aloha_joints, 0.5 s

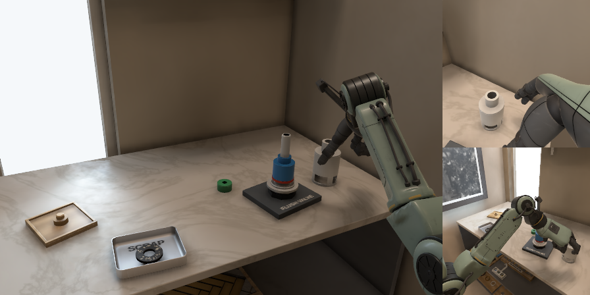R joints 8 5 121 -26 -90 70, 589 -144 129, 42 11 -90, 22 -98 -1, 112, tips 19 -10 148, 31 121 150, 8 121 150, -13 48 80. Torso joints 574. Base. Camera -132 484 550, 84 -35 -41, -38 -92 1
[0.139, 0.092, 2.118, -0.448, -1.578, 1.217, 0.97, 0.019, -0.010, 0.148, 0.031, 0.121, 0.150, 0.008, 0.121, 0.150, -0.013, 0.048, 0.080, 0.574, 0.000, 0.000, 0.000]

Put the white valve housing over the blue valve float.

[0.184, 0.190, 2.000, -0.481, -1.583, 1.212, 0.97, 0.020, -0.010, 0.149, 0.031, 0.121, 0.150, 0.008, 0.121, 0.150, -0.013, 0.049, 0.080, 0.574, 0.000, 0.000, 0.000]
